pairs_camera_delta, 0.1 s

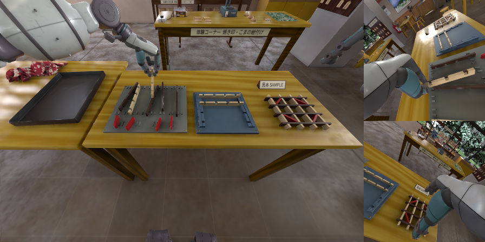R 465 -142 341, 0 61 79, 4 -79 61, 119, tips 21 -14 152, 30 130 154, 6 130 155. L -146 -238 597, 0 62 79, -95 25 -20, 0, tips 21 -45 153, 25 -69 155, 8 -55 82. Base. Head 3 52. Camera 422, 0 -61 -79

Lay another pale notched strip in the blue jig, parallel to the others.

R: position x=-1 y=+0 z=+0 rotation rx=+0.0 ry=+0.0 rz=+0.0 thumb thumb_x=+0 thumb_y=+0 thumb_z=+0 index index_x=+0 index_y=+0 index_z=+0 | L: position x=+35 y=+16 z=-17 rotation rx=+0.0 ry=-5.4 rz=-7.8 thumb thumb_x=+1 thumb_y=-9 thumb_z=-3 index index_x=+1 index_y=+10 index_z=-3 middle middle_x=+1 middle_y=+0 middle_z=-3 | base forward=+0 left=+0 turn_left=+0.0
